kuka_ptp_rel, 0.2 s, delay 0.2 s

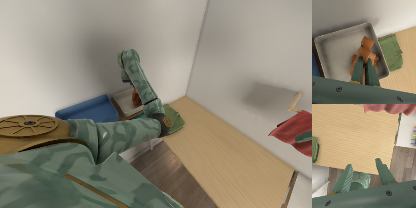R joints 84 54 -74 104 111 -109 83, 497 -281 1324, 30 0 -95, 1 -100 0, 51. L joints 54 -17 46 112 -1 -130 21, 453 449 1299, 35 30 -88, 64 -77 -1, 7. Torso joints 600. Base. Head 34 43. Camera 83 47 1644, 60 41 -68, 57 -83 0

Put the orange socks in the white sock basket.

L: PTP_REL {A1 -1.61, A2 0.73, A3 1.51, A4 0.97, A5 1.56, A6 0.74, A7 -1.63}
L: GRIP(4.6)
